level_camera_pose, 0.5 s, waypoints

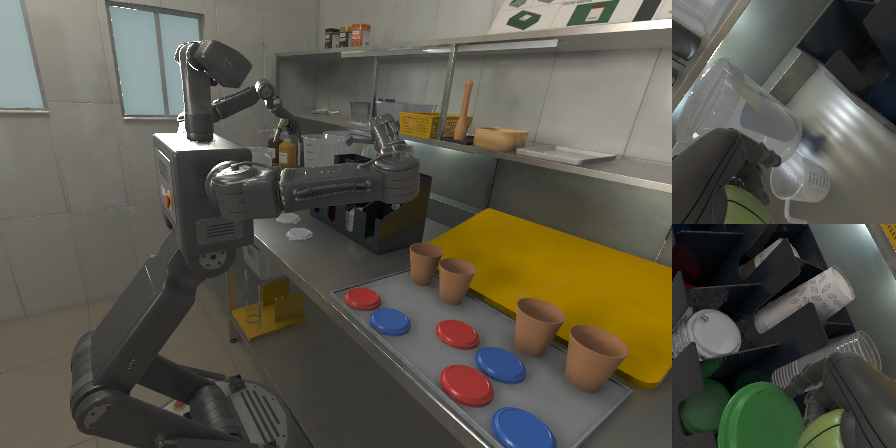R 174 289 1082, 16 99 -5, 25 1 97, 52, tips 14 1 125, 15 92 126, 6 44 67, -10 42 59, -22 40 53. L -184 216 1508, -7 99 15, -88 1 -48, 69, tips 15 12 123, 15 -101 125, 6 -43 74, -9 -41 66, -21 -39 59. Base. Camera 512, 2 36 93, 100 -6 0
R544572520516599495525501597052t500500500i500500500m500500500r500500500l500500500 L454554627493599515412501452069t500500500i500500500m500500500r500500500l500500500 B500500500

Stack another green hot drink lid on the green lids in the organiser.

R544578535517599496524500597037t500504500i500497501r500499500 Li500496498r500501499l501500499
